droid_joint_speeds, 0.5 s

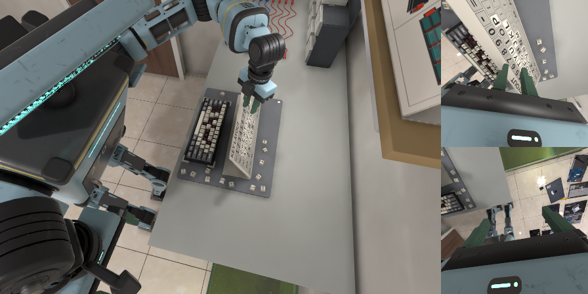R joints 19 136 37 120 141 -85 46, 344 -262 335, 0 0 -100, 0 -100 0, 110. L joints 134 47 -100 97 110 -90 102, 506 242 178, -8 -11 -99, 80 -60 0, 26. Torso joints 413. Base. Camera 530 -233 770, -12 46 -88, 97 24 -1

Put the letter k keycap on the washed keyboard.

[-0.01, 0.00, 0.00, 0.01, -0.01, 0.01, 0.00, 0.00, -0.35, -0.30, -0.13, -0.46, -0.19, 0.43, 0.65, 0.76, 0.004, 0.000, 0.000, 0.000]
